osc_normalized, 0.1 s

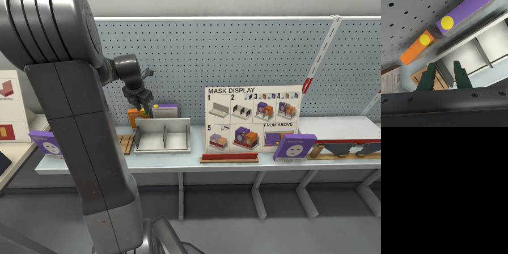R 532 -254 179, 19 -13 -97, -88 -46 -11, 33. Base. Head -36 42. Camera -101 -50 653, 60 -43 -67, -59 -81 0

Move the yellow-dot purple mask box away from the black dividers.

[-0.003, -0.068, 0.011, 0.025, -0.052, -0.183, 0.40, 0.000, 0.000, 0.000, 0.000, 0.000]
